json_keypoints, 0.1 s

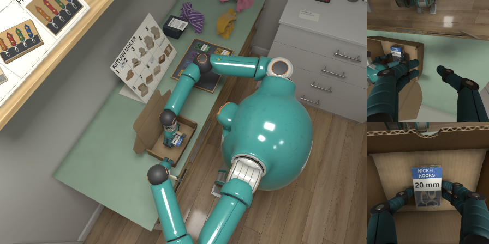R 379 117 886, -1 0 -100, 3 100 0, 57, tips 0 -38 145, 12 36 146, -12 36 146. L 311 312 1018, 16 -26 -95, 1 97 -26, 35, tips 0 26 146, 12 -25 147, -12 -25 147. Base. Camera 77 483 2032, 23 -37 -90, -90 -43 -5
{"right": {"points": [380.8, 116.9, 1006.3, 378.2, 78.3, 886.5, 380.8, 154.9, 886.2], "thumb": [0.0, -37.6, 145.4], "index": [11.5, 36.2, 146.3], "middle": [-11.5, 36.0, 146.1]}, "left": {"points": [291.3, 342.8, 1132.6, 311.4, 338.4, 1011.3, 310.7, 285.7, 1025.3], "thumb": [0.0, 26.2, 145.6], "index": [11.5, -25.4, 146.6], "middle": [-11.5, -25.4, 146.7]}, "base": [0.0, 0.0, 0.000]}

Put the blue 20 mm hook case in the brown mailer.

{"right": {"points": [380.6, 117.0, 1006.8, 378.0, 76.8, 886.9, 380.7, 156.6, 886.6], "thumb": [0.0, -39.2, 145.4], "index": [11.5, 37.7, 146.4], "middle": [-11.5, 37.6, 146.2]}, "left": {"points": [291.1, 342.8, 1132.7, 311.1, 338.5, 1011.3, 310.4, 285.6, 1025.4], "index": [11.5, -25.5, 146.5], "middle": [-11.5, -25.6, 146.6]}, "base": [0.0, 0.1, 0.000]}
